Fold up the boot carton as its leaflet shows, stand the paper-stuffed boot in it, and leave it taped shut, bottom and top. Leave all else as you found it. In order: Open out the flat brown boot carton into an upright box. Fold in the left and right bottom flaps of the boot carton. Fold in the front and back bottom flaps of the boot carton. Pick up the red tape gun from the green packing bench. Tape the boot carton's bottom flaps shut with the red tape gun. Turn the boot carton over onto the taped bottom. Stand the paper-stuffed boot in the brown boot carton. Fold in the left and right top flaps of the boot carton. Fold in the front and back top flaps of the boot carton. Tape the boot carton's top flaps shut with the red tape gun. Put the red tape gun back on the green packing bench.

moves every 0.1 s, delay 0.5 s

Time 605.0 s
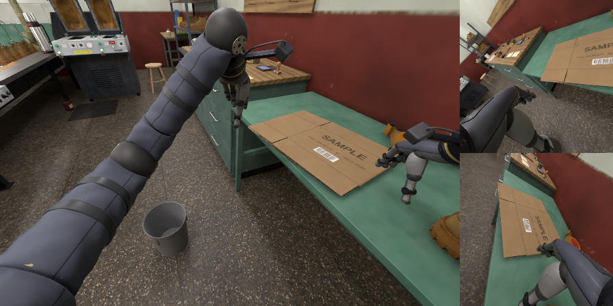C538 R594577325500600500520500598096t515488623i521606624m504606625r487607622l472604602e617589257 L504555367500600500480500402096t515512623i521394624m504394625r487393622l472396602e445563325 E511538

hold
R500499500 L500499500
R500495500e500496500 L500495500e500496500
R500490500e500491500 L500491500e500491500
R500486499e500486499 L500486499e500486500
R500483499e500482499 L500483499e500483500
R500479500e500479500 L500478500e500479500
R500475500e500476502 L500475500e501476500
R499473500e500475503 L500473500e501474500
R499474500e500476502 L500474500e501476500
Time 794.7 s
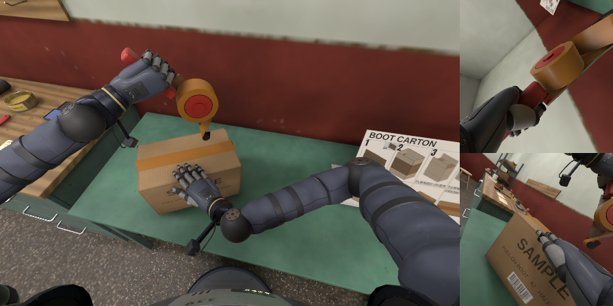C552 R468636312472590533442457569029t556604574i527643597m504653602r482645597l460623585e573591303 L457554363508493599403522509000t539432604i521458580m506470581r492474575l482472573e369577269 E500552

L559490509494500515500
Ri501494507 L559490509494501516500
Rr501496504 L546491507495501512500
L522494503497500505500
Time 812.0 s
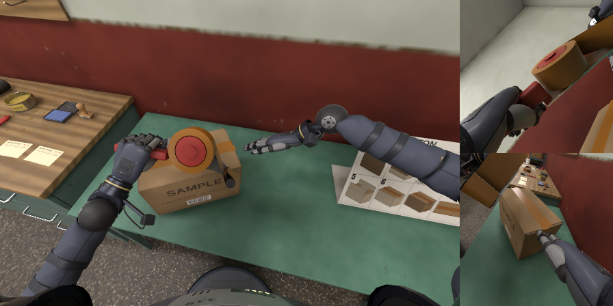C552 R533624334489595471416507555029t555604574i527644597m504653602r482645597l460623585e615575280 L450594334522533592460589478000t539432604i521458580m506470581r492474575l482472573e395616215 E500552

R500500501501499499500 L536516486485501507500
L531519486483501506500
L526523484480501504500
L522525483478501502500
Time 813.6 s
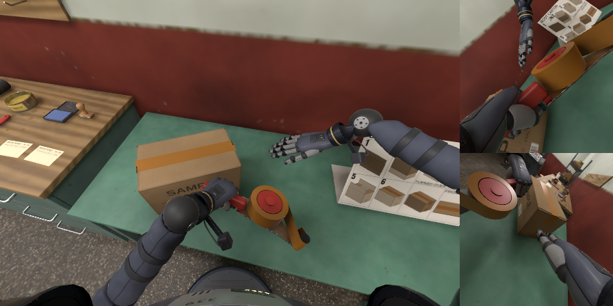C552 R557628339500600500403500525029t555604574i527644597m504653602r482645597l460623585e623571270 L495637306509599511435514425000t539432604i521458580m506470581r493474574l482472573e423630235 E500552

L500526500
L500518500
L500508500
L500501499
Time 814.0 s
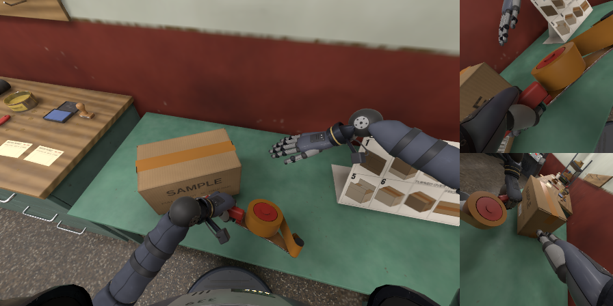C552 R557628339500600500403500525029t555604574i527644597m504653602r482645597l460623585e623571270 L495656302511599490435499424000t539432604i521458580m506470581r493474574l482472573e421629232 E500552

hold
hold
L500500500500500499500t499495497i500500498l502500497
Lt500498499i500500499l501500499
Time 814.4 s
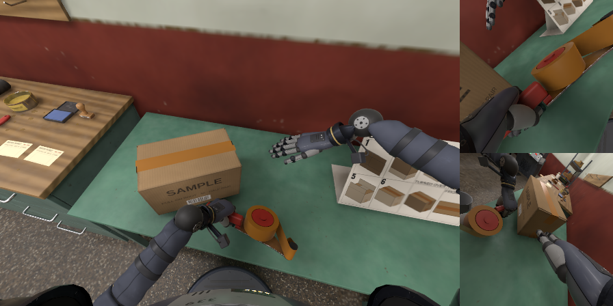C552 R557628339500600500403500525029t555604574i527644597m504653602r482645597l460623585e623571270 L495668302511599489435499424000t539432604i521458580m506470581r493474574l482472573e420629230 E500552

L500498500t500501500i500499500m500499500r500499500l500499500
Lt500502500i500499500m500498501r499498501l499499501
L500498500t501502500i500498501m500497502r499498501l499499501
Lt501502501m500497503r499498501l498499501
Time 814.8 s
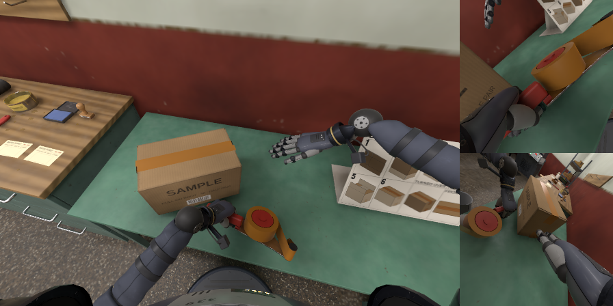C552 R557628339500600500403500525029t555604574i527644597m504653602r482645597l460623585e623571270 L495669301511599490435499424000t539432604i521458580m506470581r493474574l482472573e420629229 E500552

Lt496529514i501488528m499480526r496472533l494477527
Lt488551519i501457542m498465536r495445544l492447536
Lt474566513i501448535m499464531r497444536l494445527
Lt482540505i498447509m499472515r500472512l497463506
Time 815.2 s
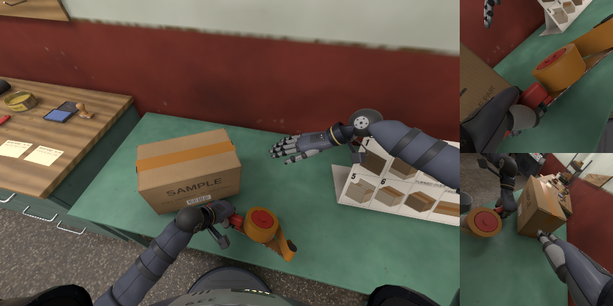C552 R557628339500600500403500525029t555604574i527644597m504653602r482645597l460623585e623571270 L495669301511599490435499424000t539435605i521457582m506469581r492473575l481472574e420629229 E500552

Lt489514499i499484499m500474507r500488502l501488498
Lt498497500i499504500m500479504r500494501l500494499
Lt499496500i500514501m500487502l500496499
Lt499498500m500497501r500497500
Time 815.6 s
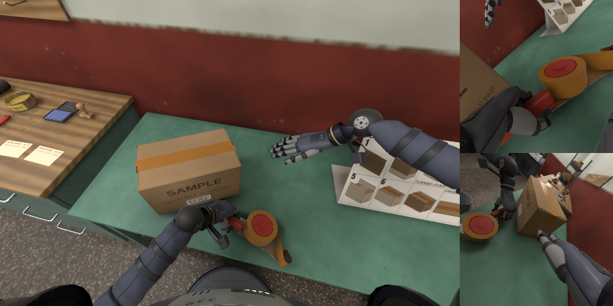C552 R557628339500600500403500525029t555604574i527644597m504653602r482645597l460623585e623571270 L495669302512599490435500424020t532471623i522431622m505443614r487435616l473436610e420629229 E500552

Lm500502500r500498500l500498500
hold
Lm500501500
hold
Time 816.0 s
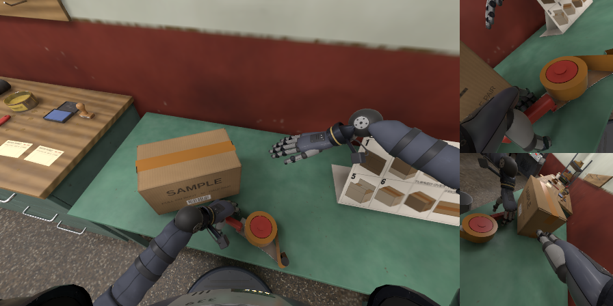C552 R557628339500600500403500525029t555604574i527644597m504653602r482645597l460623585e623571270 L495669302512599490435500424074t516497624i521405625m504410625r488413622l472411609e420629229 E500552

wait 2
L500497500
L500481500
L500463500
L500454500
L500453500
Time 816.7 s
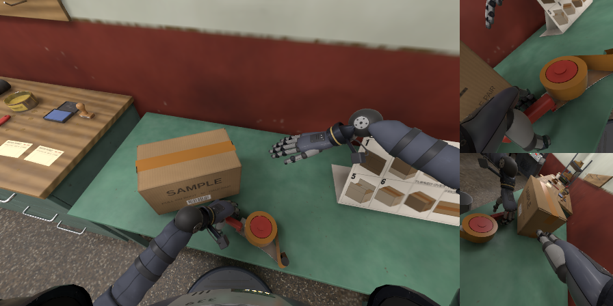C552 R557628339500600500403500525029t555604574i527644597m504653602r482645597l460623585e623571270 L495669302512599490435500424069t516495624i521411625m504411625r488410622l472410609e420629229 E500552

L500453501e511502516
L500457500
L500473500
L500490500
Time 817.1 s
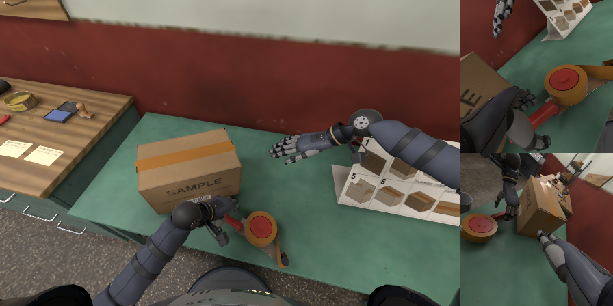C552 R557628339500600500403500525029t555604574i527644597m504653602r482645597l460623585e623571270 L495658301512599490435500424069t515495624i521411625m504411625r488410622l472410609e420629231 E500552

hold
hold
hold
Rt514491503i499498502m500499501
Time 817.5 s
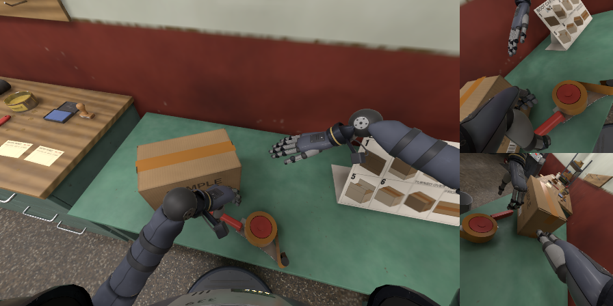C552 R557628340500600500403500525029t555604574i527644597m504653602r482645597l460623585e623572270 L495640302512599490435500424069t515495624i521411625m504411625r488410622l472410609e424630237 E500552

Rt529463517i497494506m500495503r501498502l501500500
Rt523429533i495490508m500486506r502496503l503501499
Rt488404537i495492506m500481504r504490506l506502499
Rt443400520i497492505m500488501r504491504l507502498
Rt439431503l506501499
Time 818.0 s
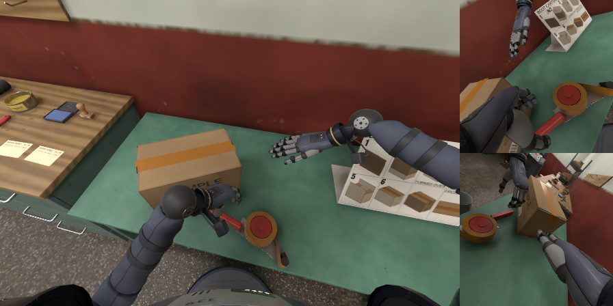C552 R557628339500600500403500525030t556604574i527644597m504653602r482645597l460623585e623572270 L495639302512599490435500424069t515495624i521411625m504411625r488410622l472410609e425630238 E500552

Ri500497501m500496499r501497500
Rt482484491m500496500r500497501
Rt494492493
R498501498500499500500t496499498i500497503m500496503r500495504l501498503 L500498500t500503500i500497500m500498500r500498500l500496499
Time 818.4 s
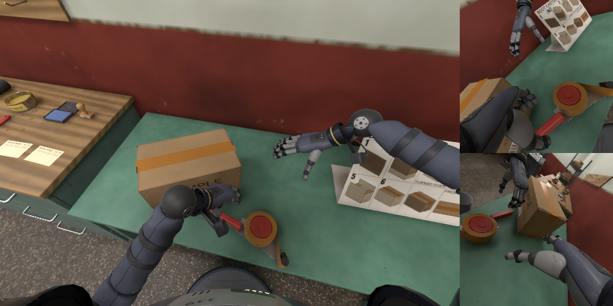C552 R557628339500600500403500525096t572520614i522634605m504635609r486637603l465625584e623572270 L495639302512599490435500424069t515495624i521411625m504411625r488410622l472410609e425630238 E500552

R485508485499490499500t497504504i500495505m500495505r500494505l501496505 L505479504t500511500i500489500m500489500r500490500l500493497e498498526
R471516470497479498500t498504504r500494505l501497504 L510457508t500516499i501484499m500483500r500483500l500489495e497493556
R464520463497474498500t499503503i500496504m500496504l501497504 L511447511l500490495e498485572
R463519461498472498500t500502500i500498501m500499500l501498502 L509447512l500492496e500478573
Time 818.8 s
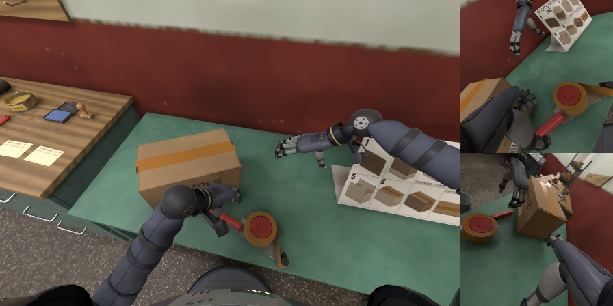C552 R557628339500600500403500525096t518467610i521629607m504630608r487632604l469625583e623572270 L495639302512599490435500424069t515495624i521411625m504411625r488410622l472410609e425630238 E500552

R465517458499472499500t500499499i500498501m500498501 L503452512500499501500e497473565
R467514457499472500500t500501500i500497502 L494457512500497501500t500501500e491470555
R469511458499472501500t500506504i500495503m500497502 L481465515500496501500e476466544
R470509459500472502500t500499500i500501500m500500501 L469472519501495501500e459462533
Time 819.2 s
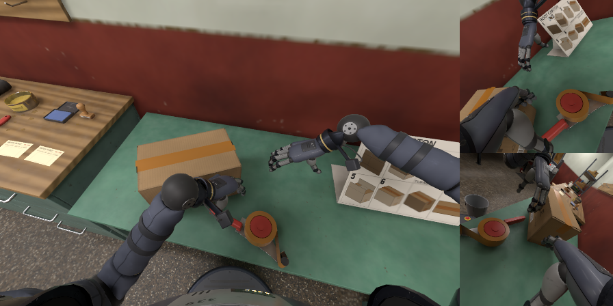C552 R549633331502600498400502505096t515469612i521625611m504626612r487625610l470622588e621574272 L497627304512599490435500424096t515509624i521397625m504397626r487397622l472401605e424629250 E500552

R471507459500472503500t500499500i500501500 L457480522501493502500e450465516
R473505461500473504500t500498499i500503499 L448485522501492502500e453475499
R483503474500483503500i500501499 L445488522501492502500e458483488
R494501489500494501500 L445489522501492503500
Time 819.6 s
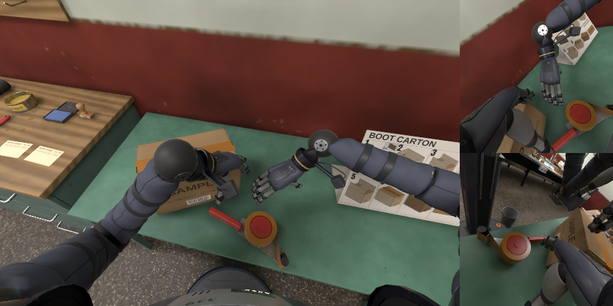C552 R535640313504600498407504464096t515470612i521622614m504623614r487624610l471620590e615579277 L497607309511599491438500422096t515512623i521395624m504394625r487393622l472395602e422618278 E500552

L445490523501491503500
L445490523501491503500
L444490523501491503500
L443489523502492503500
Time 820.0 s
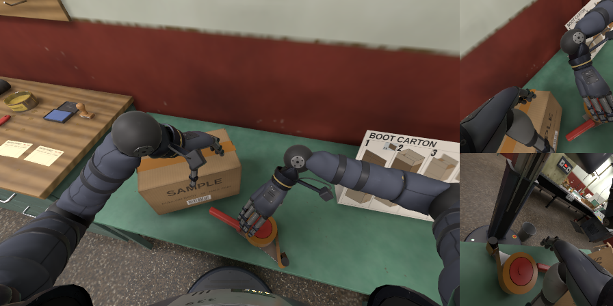C552 R523643297500600500428500430096t515471613i521623614m504623615r487624610l471620590e609585282 L478599318509599493446500416096t515512623i521395624m504394625r487393622l472395602e404604285 E500552

L443489522502492503500
L444489522502491503500
L445489523501491503500
L447490522501492503500
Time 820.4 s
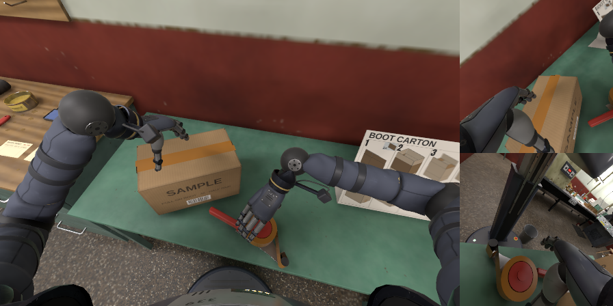C552 R522643296500600500430500429096t515471613i521623613m504623615r487624610l471620590e607586283 L454595329506600496457499409096t515512623i521395624m504394625r487393622l472395602e388597278 E500552

L465494515501495502500
L487498505501498501500
R501500500
hold
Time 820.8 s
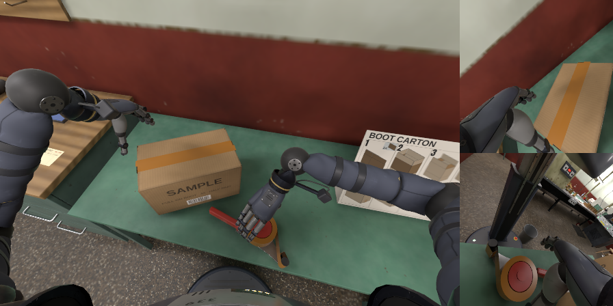C552 R522643296500600500429500429096t515471613i521623613m504623615r487624610l471620590e608586283 L430590339503600499469500405096t515512623i521395624m504394625r487393622l472395602e377590271 E500552

hold
L500500500
R499507500
R499523499500499500500
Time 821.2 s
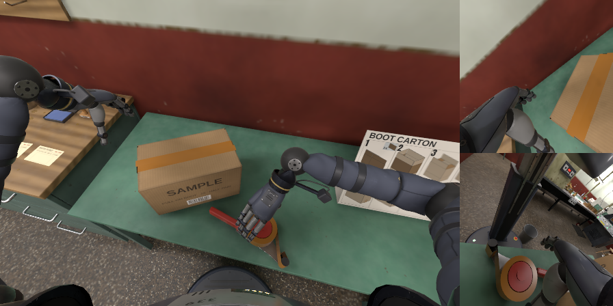C552 R523643296500600500429500429096t515471613i521623613m504623615r487624610l471620590e608586283 L418588344501600500475500403096t515512623i521395624m504394625r487393622l472395602e373586268 E500552

R500534499
R500535499
R500530500
R499525499
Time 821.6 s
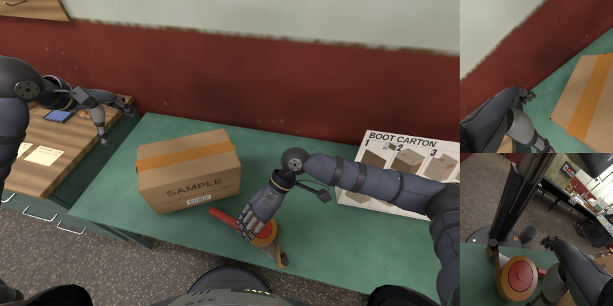C552 R523643296500600500429500429096t515471613i521623613m504623615r487624610l471620590e608586283 L418588344500600500475500403096t515512623i521395624m504394625r487393622l472395602e373586268 E500552

R500522499
R500521500
R500517500
R500509500
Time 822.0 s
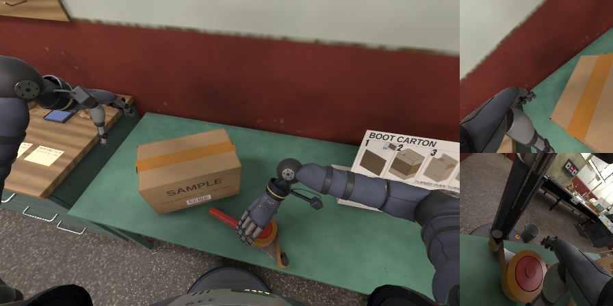C552 R522656296500600499430500429096t515471613i521623613m504623615r487624610l471620590e605591282 L418588344500600500475500403096t515512623i521395624m504394625r487393622l472395602e373586268 E500552

hold
hold
Ri500497503m500496503r500497503l501499502
Ri500488508m500487508r500488508l501491508
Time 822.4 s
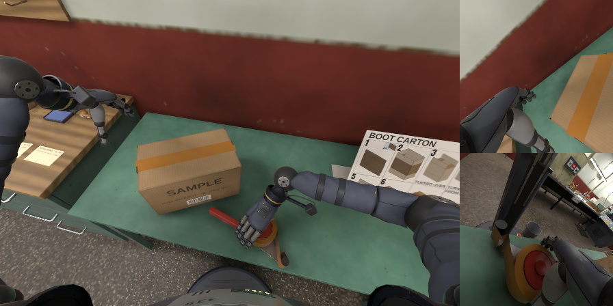C552 R522666296500600500430500429096t515470613i521623613m504623615r487624610l471620590e603595281 L418588344500600500475500403096t515512623i521395624m504394625r487393622l472395602e373586268 E500552

Ri500487508m500487508r500487508l501490509
Ri500486508m500487507r500487508l500488509
Ri500501499m500488504r500489505l500489507
Rm500489502r500489503l500488507
Rm500489501r500489501l500499501
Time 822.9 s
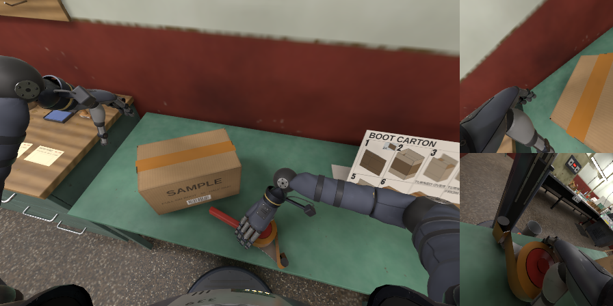C552 R522667296500600500430500429096t515470612i521623613m504623615r487624611l471620590e602596280 L418588344500600500475500403096t515512623i521395624m504394625r487393622l472395602e373586268 E500552

Rt500504503i500493504m500499501r500499500l500501500
Rt500506503i500492504l499499500
Rm500498501
Rt500502501m500497500l499498501
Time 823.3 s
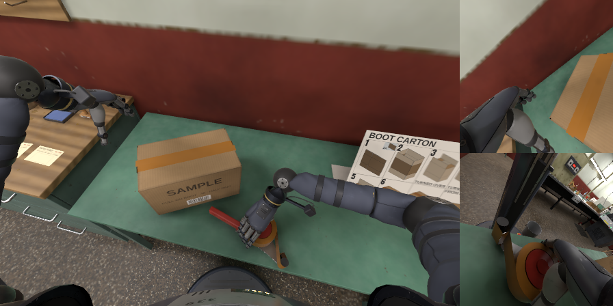C552 R522667296500600500430500429096t515470612i522617619m504606625r487608621l472605602e602596281 L418588344500600500475500403096t515512623i521395624m504394625r487393622l472395602e373586268 E500552

Rt499500500m500497500l499497502
hold
hold
hold
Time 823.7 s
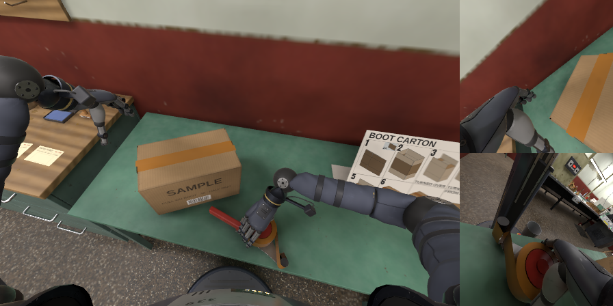C552 R522667296499600500430500428096t515473614i522615619m504604626r487602622l473604602e602596280 L418588344500600500475500403096t515512623i521395624m504394625r487393622l472395602e373586268 E500552

Ri500496502m501497500l498499501
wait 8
R501501500t499500500l498498501
hold
hold
hold
hold
hold
hold
hold
Ri500496502m501497501l496500501
hold
hold
R501485501l496502499
R503470500
R510467499t501505503i500494503m499497500r500499500l501503498e515482500
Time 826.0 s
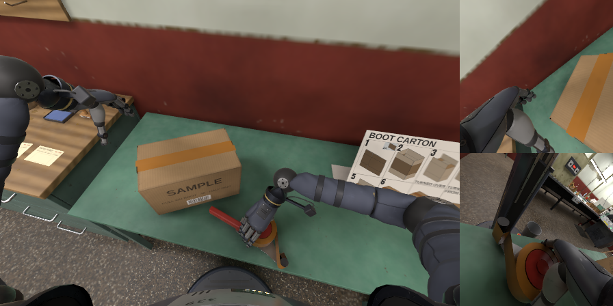C552 R522667296499600500430499428096t515473614i521614620m504603625r487603622l473602604e602596280 L418588344500600500475500403096t515512623i521395624m504394625r487393622l472395602e373586268 E500552

R520474496500502500500t501506503i500495502e521480493
R535484493500503500500t501507503i500495502m499497500r500498500
R546493491500505500500t500506502i500496501m500497499r500498500
R549497495499510500500t500497499i500500501m500498500r500497500l501498501
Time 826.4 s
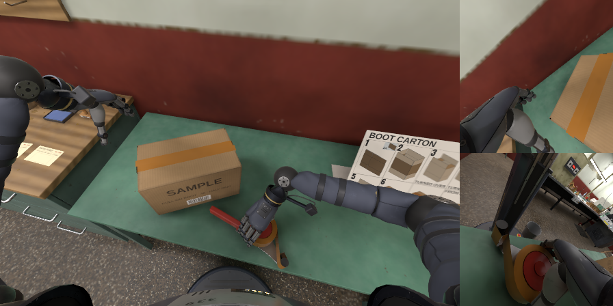C552 R522662296500600500430500428096t515474614i521611621m505602626r487603622l470603603e603595280 L418588344500600500475500403096t515512623i521395624m504394625r487393622l472395602e373586268 E500552

R545498502499514500500t500503503i500493501m500491499r500490500l501492504
R534499508500515500500t500505504i500492501m500495500r500490500
R523500511500516500500t500506504i500491501m500495500r500496500
R516500514500517500500t500501500i500494500m500497500r500498500l500499501
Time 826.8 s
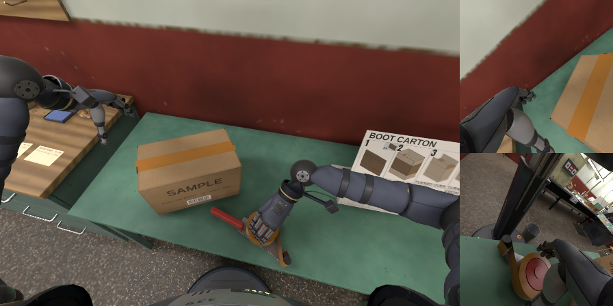C552 R533653293500600500428500431096t516480618i521605624m504599626r487601622l471606601e612587277 L418588344501600500475500403096t515512623i521395624m504394625r487393622l472395602e373586268 E500552

R513500516500517499500t500503502i500494500
R511500518500519499500t500511503i500495500l499509495
R510500520500521500500t500513503r500499500
R510500522500522500500t500511501
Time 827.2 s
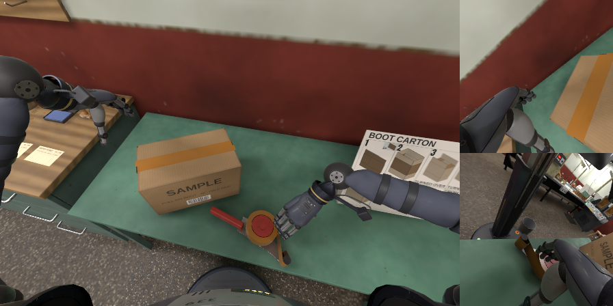C552 R550652295500600500416500446096t515484621i521597625m504592625r487591622l473598605e623578264 L418588344500600500475500403096t515512623i521395624m504394625r487393622l472395602e373586268 E500552

R508500523500522500500t500510500
R507500523500522500500t500512501i500493500m500496500l501500500
R506500523501522500500t500503500i500499500m500500501l500497502
R505500523501522500500t500505500i500498500m500499500l500491505e501496501
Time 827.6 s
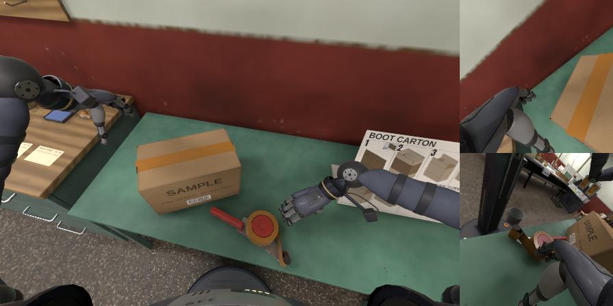C552 R555652302500600500404500472084t515491624i521590625m504590625r487591622l472603603e626575259 L418588344500600500475500403096t515512623i521395624m504394625r487393622l472395602e373586268 E500552

R503500524500522500500t500498499i500503500m500502500l500488507
R501500526500522500500i500502500
R499500526501523500500
R498499527501524500500l500496502
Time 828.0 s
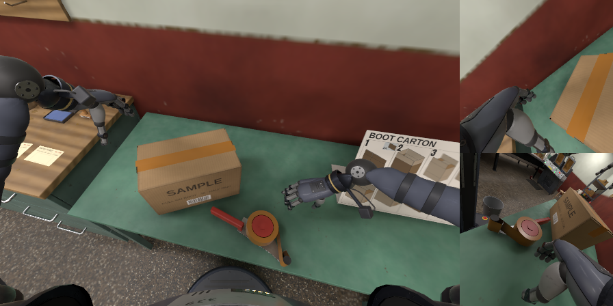C552 R559652312500600499400500504067t515505625i521586625m504588625r488590622l472607600e627574257 L418588344500600500475500403096t515512623i521395624m504394625r487393622l472395602e373586268 E500552

R496499528501524500500
R493500529500524500500
R492500529500524500500
R491500529500523499500
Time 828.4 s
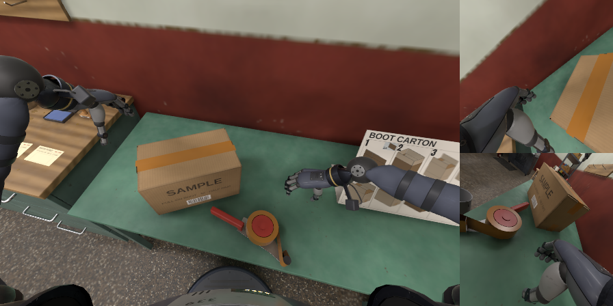C552 R560652322500600499407500537069t515504624i521589625m504589625r488590622l472595607e627573258 L418588344500600500475500403096t515512623i521395624m504394625r487393622l472395602e373586268 E500552

R491500528500523499500
R491500528501523500500
R491500528501523500500
R490500528500523500500
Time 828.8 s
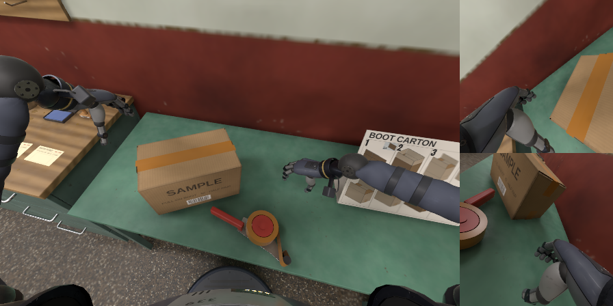C552 R558652335499600499426500567070t515504624i521589625m504589625r487590622l472592608e625576262 L418588344500600500475500403096t515512623i521395624m504394625r487393622l472395602e373586268 E500552

R491500528500523500500
R491500528500521499500
R490501528500520499500
R488501531500520499500e470513524
